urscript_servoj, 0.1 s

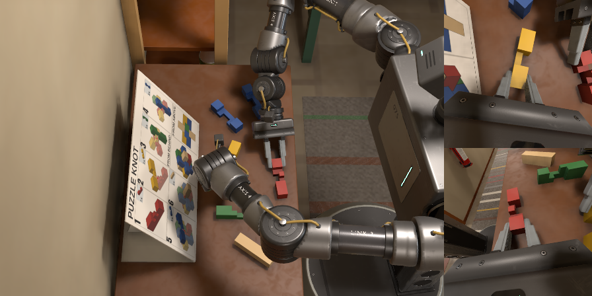R joints 81 59 -120 127 -13 7 -126, 369 -148 836, 1 83 -55, 100 -1 0, 27. L joints 85 -8 -97 58 -62 22 -138, 516 -141 838, -24 -45 -86, -88 48 0, 27. Torso joints 677. Base. Camera 657 687 2440, -8 -49 -87, -99 14 1
servoj([1.4206, 1.0315, -2.0982, 2.2088, -0.2187, 0.1137, -2.1986]) # right
rq_move(193) # right
servoj([1.4765, -0.1417, -1.6893, 1.0181, -1.0847, 0.3840, -2.4111]) # left
rq_move(193) # left
set_torso([0.677])
set_base([0.000, 0.000, 0.0000])

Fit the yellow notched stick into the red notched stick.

servoj([1.4339, 1.0342, -2.1049, 2.2147, -0.2193, 0.1154, -2.1921]) # right
rq_move(255) # right
servoj([1.4814, -0.1390, -1.6855, 1.0239, -1.0884, 0.3844, -2.4075]) # left
rq_move(255) # left
set_base([0.000, 0.000, -0.0002])
